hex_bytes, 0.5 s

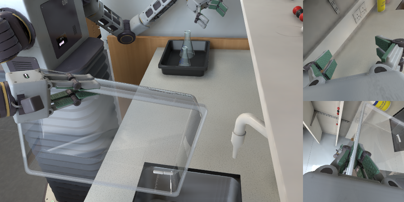R -156 283 449, 79 25 56, -22 97 -13, 11. L 258 378 1097, 60 49 -63, -78 18 -60, 112. Camera 647, -4 59 81, 100 7 0

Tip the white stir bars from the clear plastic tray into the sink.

94A8EA5EBAC28C5A9EFF4800800800800800800000
